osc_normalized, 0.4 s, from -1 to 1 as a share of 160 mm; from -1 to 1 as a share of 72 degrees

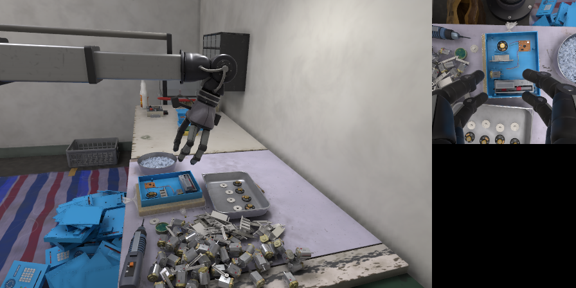R 524 -561 142, -29 25 -92, 67 75 -1, 52, tips 18 -34 147, 18 34 147, -18 35 147, -18 -33 147. Camera 8 -934 415, 82 44 -36, 49 -87 5

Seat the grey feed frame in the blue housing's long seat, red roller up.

done
